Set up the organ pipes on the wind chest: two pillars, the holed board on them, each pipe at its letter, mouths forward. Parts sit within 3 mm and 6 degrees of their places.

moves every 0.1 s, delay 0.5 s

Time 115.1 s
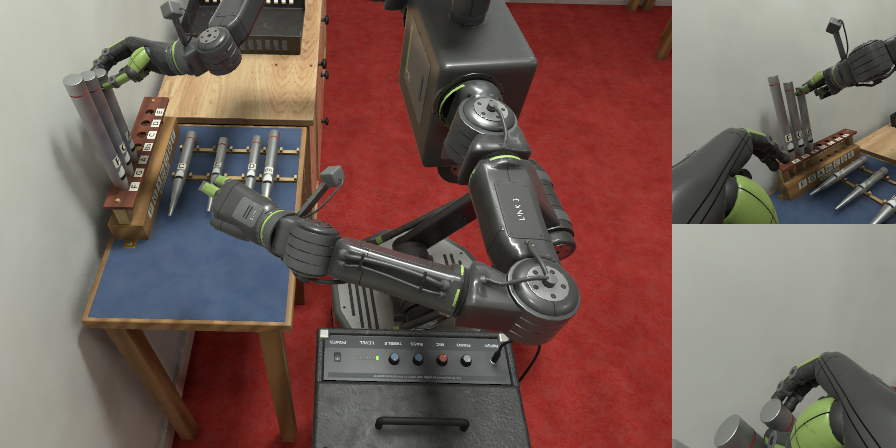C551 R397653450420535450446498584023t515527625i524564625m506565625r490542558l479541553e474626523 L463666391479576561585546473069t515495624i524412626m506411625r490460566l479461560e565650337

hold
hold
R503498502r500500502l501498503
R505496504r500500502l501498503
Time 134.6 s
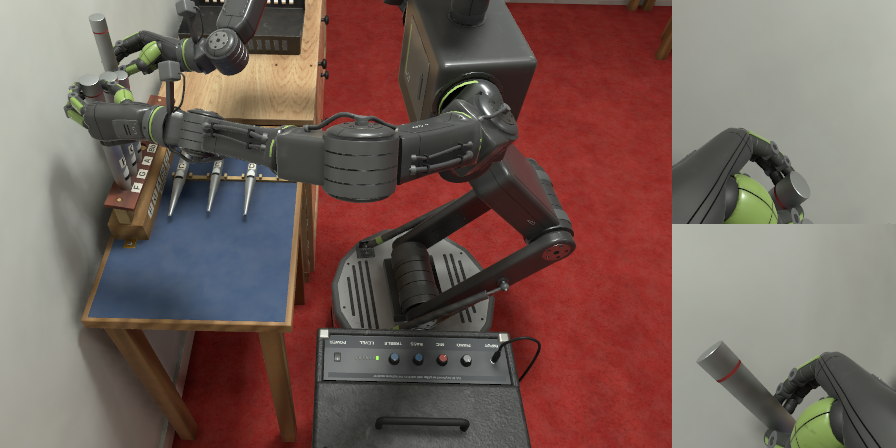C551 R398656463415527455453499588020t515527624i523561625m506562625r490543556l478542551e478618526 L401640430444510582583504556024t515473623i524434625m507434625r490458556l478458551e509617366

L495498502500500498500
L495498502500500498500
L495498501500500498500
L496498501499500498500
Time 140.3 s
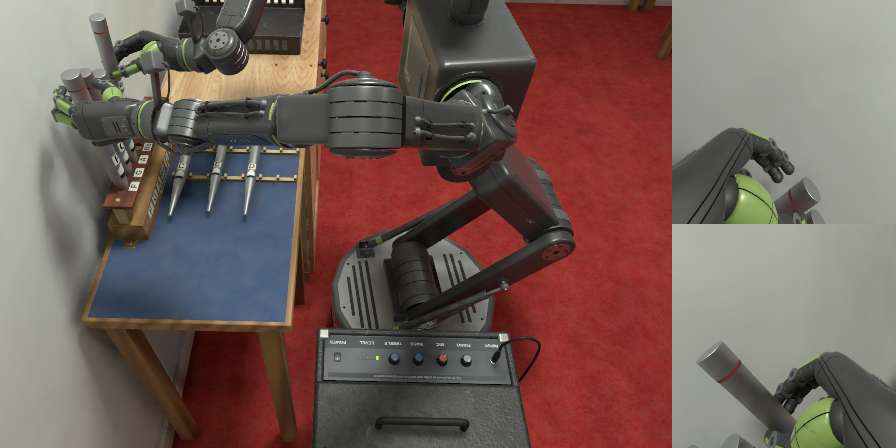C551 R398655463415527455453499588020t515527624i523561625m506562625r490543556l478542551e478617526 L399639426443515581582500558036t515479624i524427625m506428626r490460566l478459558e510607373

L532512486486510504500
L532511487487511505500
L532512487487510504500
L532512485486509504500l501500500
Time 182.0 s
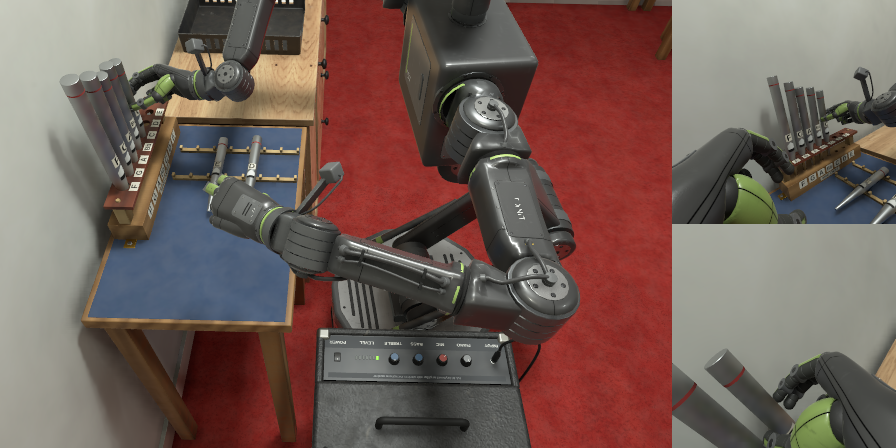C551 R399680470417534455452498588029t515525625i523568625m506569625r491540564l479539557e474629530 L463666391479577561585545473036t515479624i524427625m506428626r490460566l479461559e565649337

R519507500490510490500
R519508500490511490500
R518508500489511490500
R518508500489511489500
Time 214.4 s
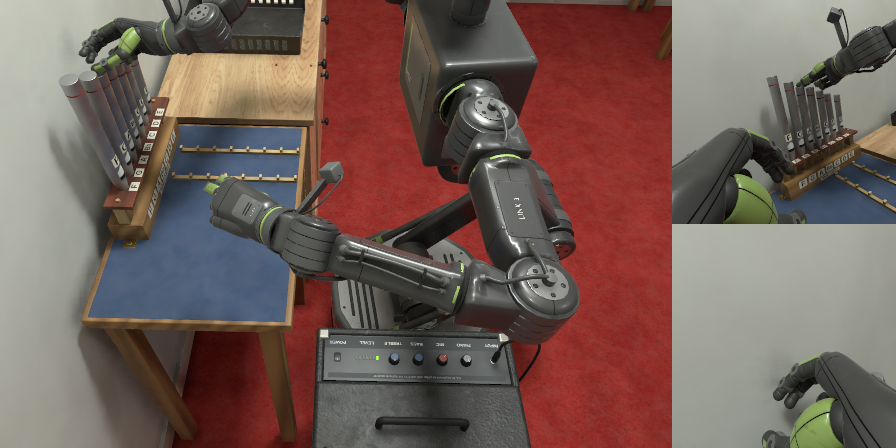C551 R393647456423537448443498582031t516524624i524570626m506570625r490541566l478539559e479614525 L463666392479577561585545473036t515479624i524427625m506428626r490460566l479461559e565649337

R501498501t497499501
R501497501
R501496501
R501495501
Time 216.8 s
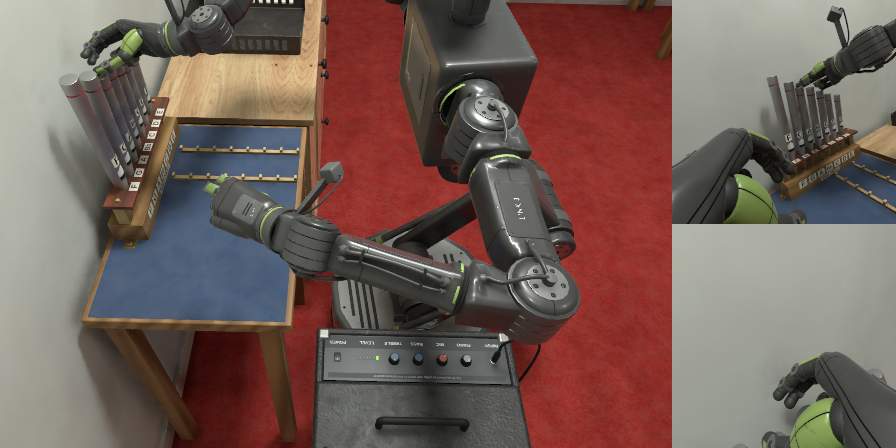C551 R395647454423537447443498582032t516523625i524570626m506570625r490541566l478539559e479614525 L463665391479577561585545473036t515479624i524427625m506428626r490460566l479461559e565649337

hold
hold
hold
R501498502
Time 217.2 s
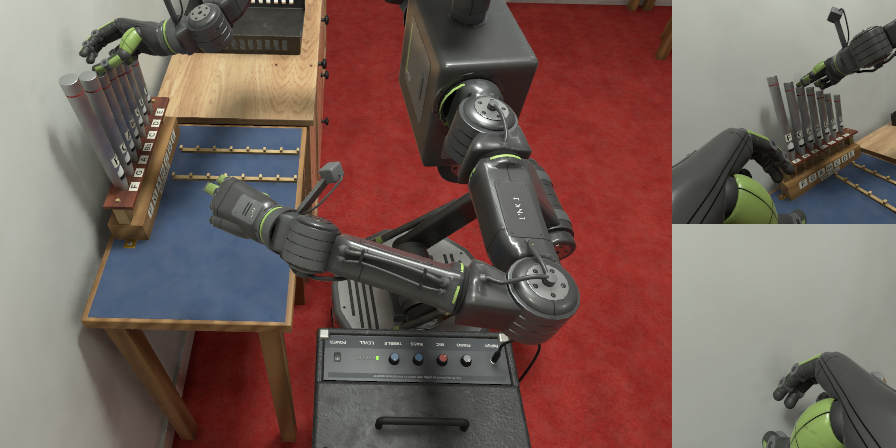C551 R394647455423537447443498582032t516523624i524570626m506570625r490541566l478539559e479615525 L463666391479577561585545473036t515479624i524427625m506428626r490460566l479461559e565649337

hold
R501497501t498500501
hold
R501497501
R501495501t500500499
R501493501t501500500
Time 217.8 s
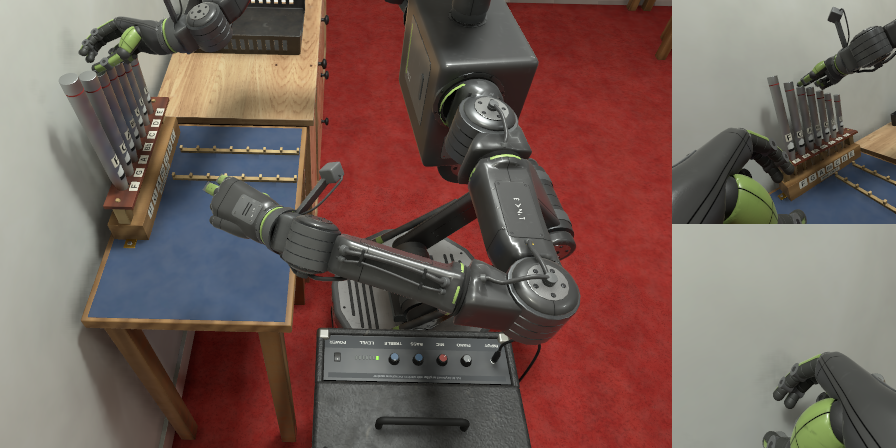C551 R393647456423537447443498582032t515523624i524570626m506570625r490541566l478539559e479615526 L463666391479577561585545473036t515479624i524427625m506428626r490460566l479461559e565649337

R501490501t501500500
R501485502t501500500
R501472501
R501462498
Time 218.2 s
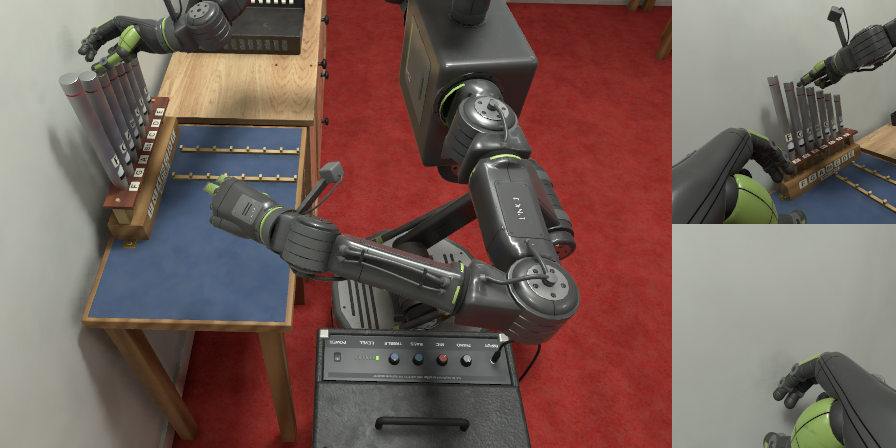C551 R393646456423537447443498582032t514523625i524570626m506570625r490541566l478539559e479614526 L463666391479577561585545473036t515479624i524427625m506428626r490460566l479461559e565649337

R501467484
R500478469
R499489459
R499497457e499517455
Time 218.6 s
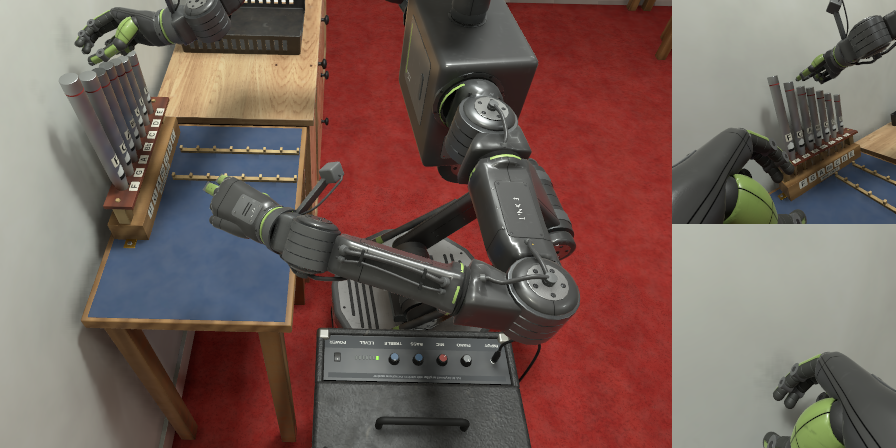C551 R393641456423537448443498582032t515523625i524570626m506570625r490541566l478539559e480613526 L463666391479577561585545473036t515479624i524427625m506428626r490460566l479461559e565649337

R498505471e496522469
R497510489e493520485
R497506500e495512495
R500501502
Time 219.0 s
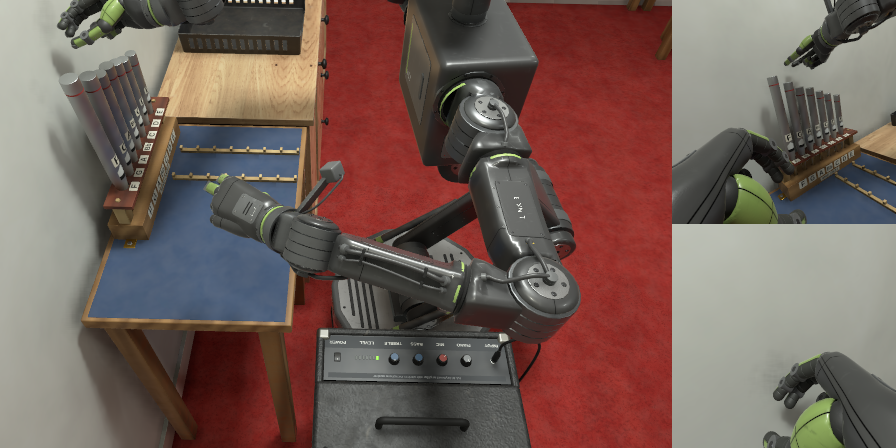C551 R393629446423537448443497582032t515524624i524570626m506570625r490541566l478539559e482609519 L463665392479577560585545473036t515479624i524427625m506428626r490460566l479461559e565649337

R502499501500500500500
hold
hold
hold
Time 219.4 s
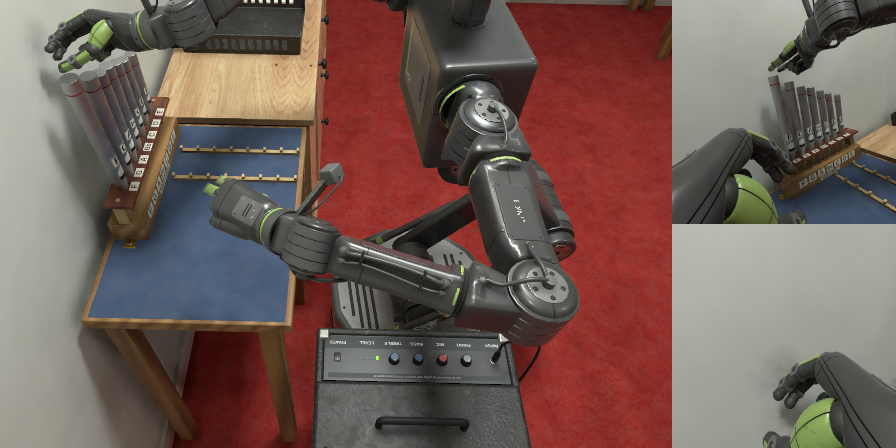C551 R391632435423537448443497582032t515523624i524570626m506570625r490541566l478539559e480617506 L463665391479577561585545473036t515479624i524427625m506428626r490460566l479461559e565649337

hold
hold
R500503503
R500507503e496508501
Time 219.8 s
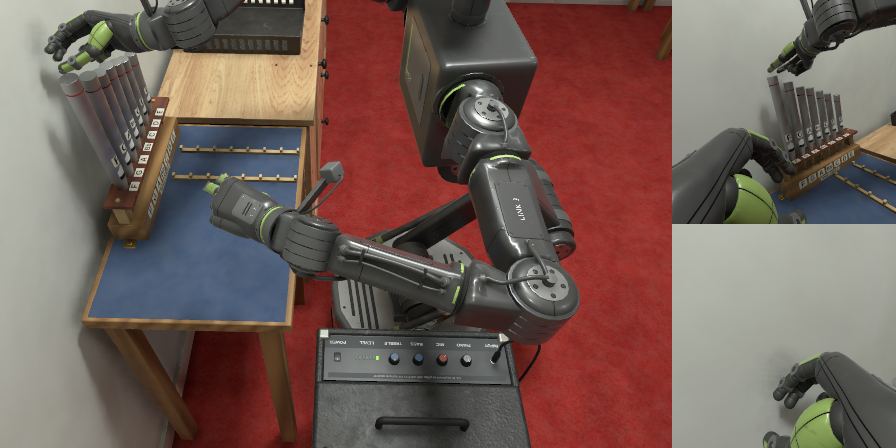C551 R391632435423537448443497582032t515523624i524570626m506570625r490541566l478539559e480618505 L463665391479577561585545473036t515479624i524427625m506428626r490460566l479461559e565649337

R500507503e495510501
R500504503e496509500
R501502502e497507499
Re498506499
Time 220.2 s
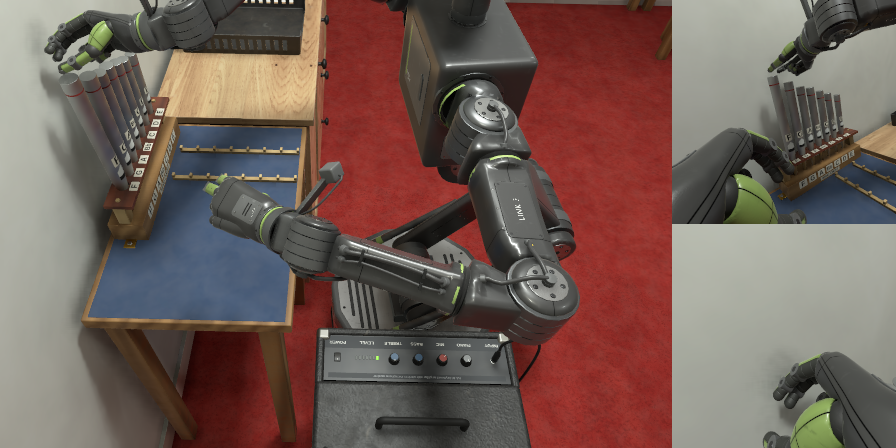C551 R391632435423537448443497582032t515523624i524570626m506570625r490541566l478539559e480618505 L463666391479577561585545473036t515479624i524427625m506428626r490460566l479461559e565649337

R503500502
R505500503e497505502
R506499503e497505503
R505500503t498500500e498504503
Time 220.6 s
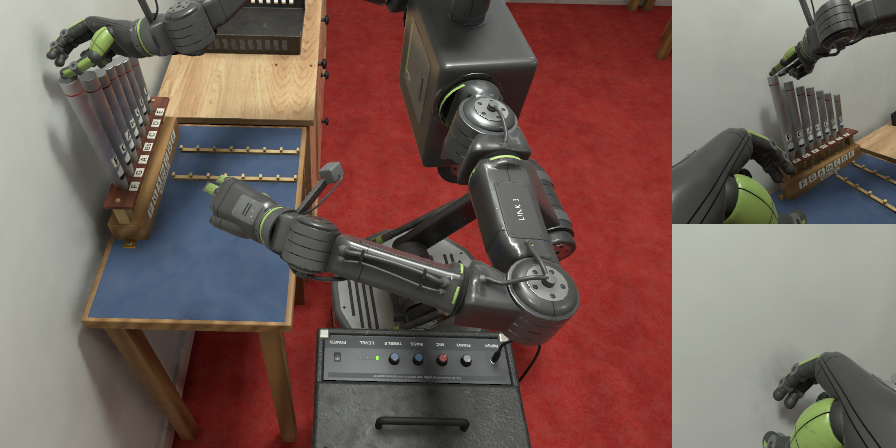C551 R391635436423537448443498582032t516523624i524570626m506570625r490541566l478539559e478621507 L463666391479577561585545473036t515479624i524427625m506428626r490460566l479461559e565649337

R505500503e498505502
R505500503t497499500e497506501
R504499502
Rt496499500
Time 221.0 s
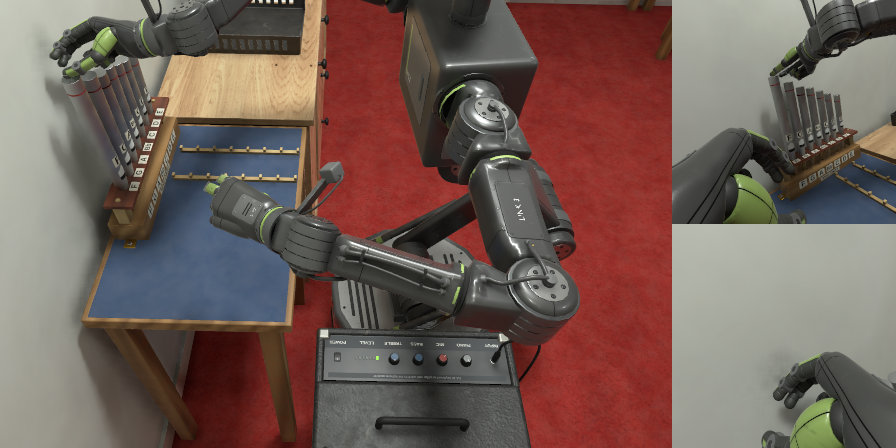C551 R392635436423537448443498582032t516524624i524570626m506570625r490541566l478539559e477623509 L463665391479577561585545473036t515479624i524427625m506428626r490460566l479461559e565649337

Rt496499500
hold
Rt495499500
hold
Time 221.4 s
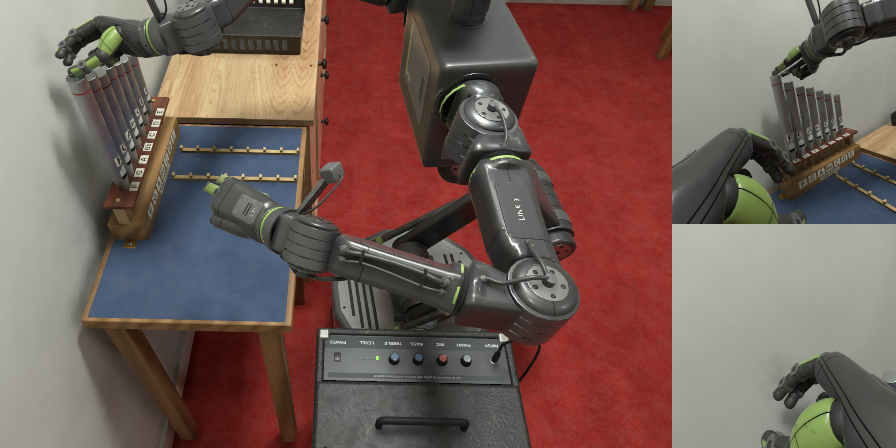C551 R394635437423537448443498582032t517523624i524570626m506570625r490541566l478539559e476625510 L463665391479577561585545473036t515479624i524427625m506428626r490460566l479461559e565649337

Rt495500500
R500499502
hold
R500498502
hold
R501497501
R501496501t497499499
R501494501
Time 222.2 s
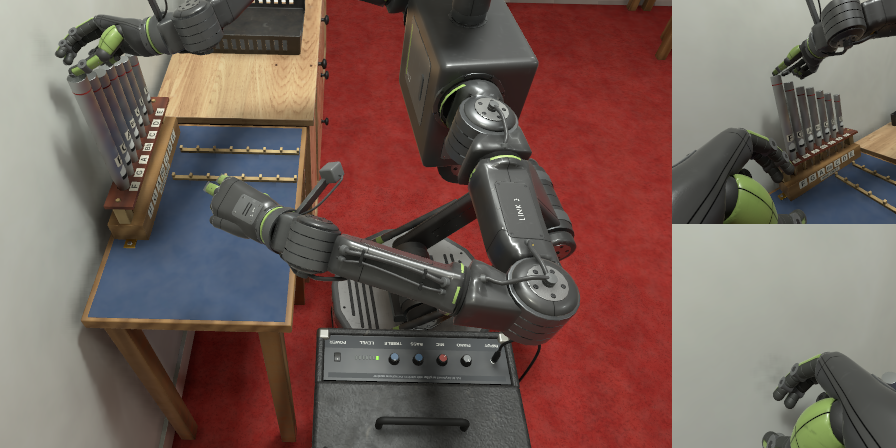C551 R394634437423537448443498582032t515523625i524570626m506570625r490541566l478539559e476625510 L463665391479577561585545473036t515479624i524427625m506428626r490460566l479461559e565649337

R501492502
R502493502t502500500
Rt503501501
hold
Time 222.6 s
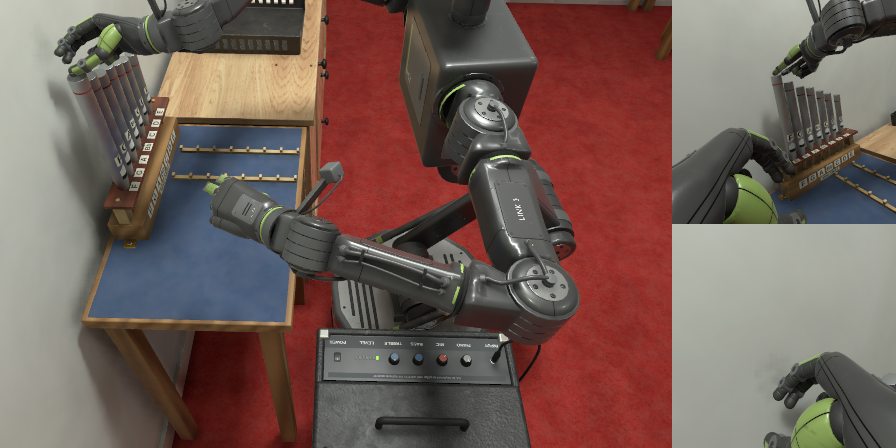C551 R394634437423537448443498582032t513523625i524570626m506570625r490541566l478539559e476625510 L463666391479577561585545473036t515479624i524427625m506428626r490460566l479461559e565649337

hold
Rt501500500
R500500501
R496502498
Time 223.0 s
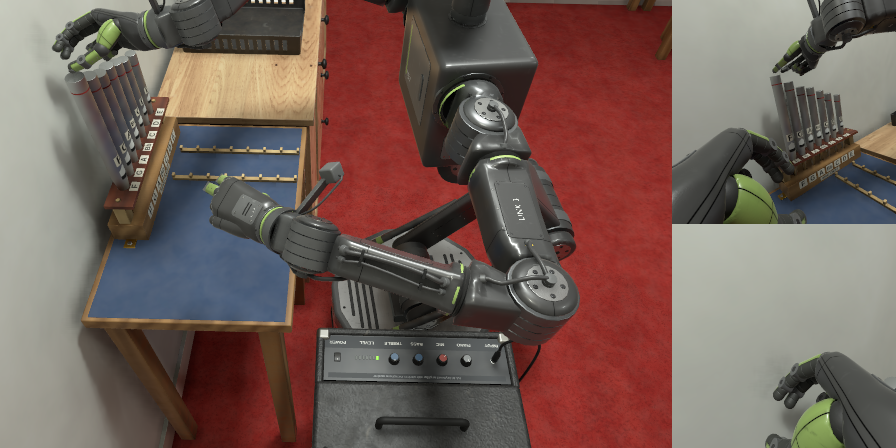C551 R394632437423537448443497582033t512523624i524570626m506570625r490541566l478539559e477623510 L463666391479577561585545473036t515479624i524427625m506428626r490460566l479461559e565649337

R494505496
R497505498
R500503500
R501501502
R502501502
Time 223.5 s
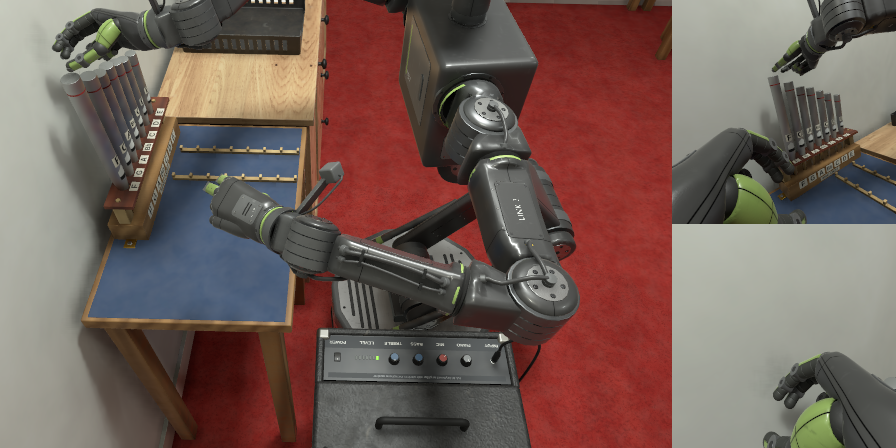C551 R393632437423537448443498582032t515523625i524570626m506570625r490541566l478539559e477624509 L463665391479577561585545473036t515479624i524427625m506428626r490460566l479461559e565649337

R503500503
R505499503
R505499503
R505499504
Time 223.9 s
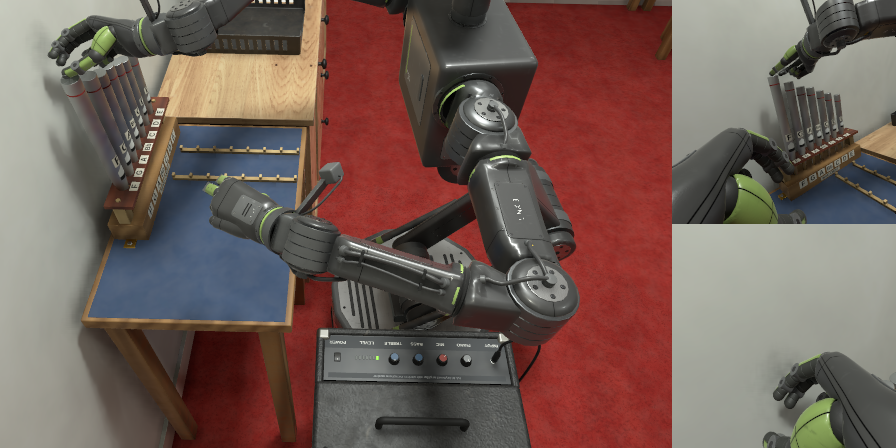C551 R392634435423537448443497582032t515523625i524570626m506570625r490541566l478539559e477625508 L463666391479577561585545473036t515479624i524427625m506428626r490460566l479461559e565649337

R504499503t498500500
R504499502
hold
R503499501
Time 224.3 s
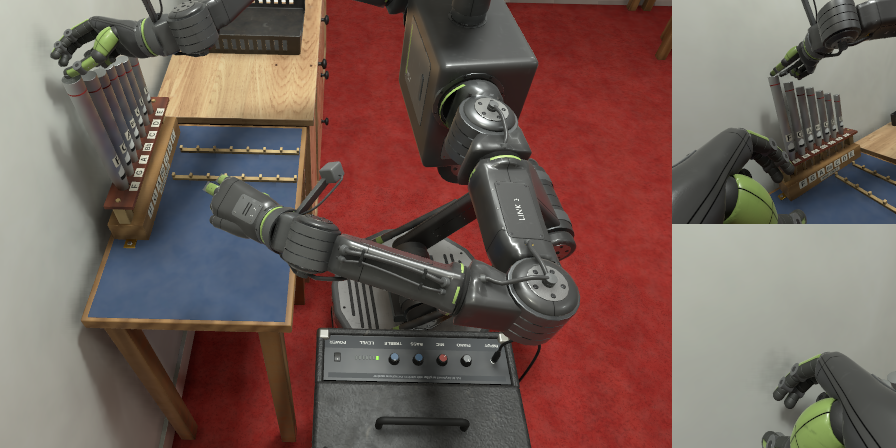C551 R393635436423537448443498582032t516523625i524570626m506570625r490541566l478539559e476625509 L463665391479577561585545473036t515479624i524427625m506428626r490460566l479461559e565649337

Rt497500500
hold
R500499502
R498499502
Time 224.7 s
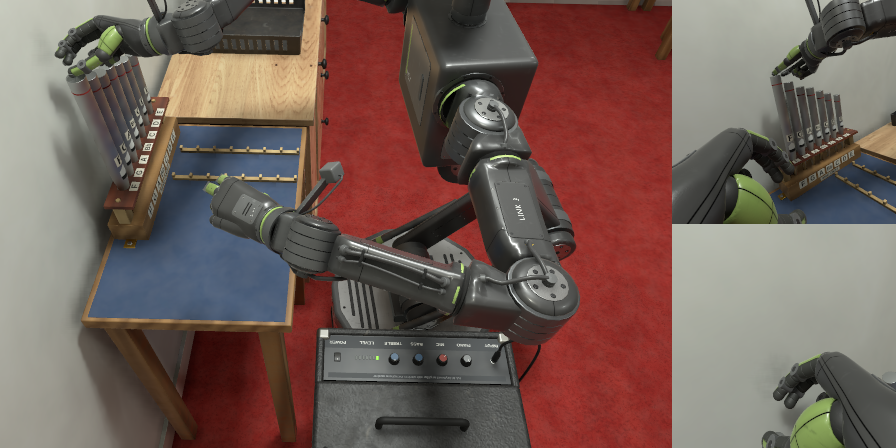C551 R394635437423537448443498582032t516523625i524570626m506570625r490541566l478539559e476625510 L463665391479577561585545473036t515479624i524427625m506428626r490460566l479461559e565649337

R498500502t497499499
R499500501
hold
hold
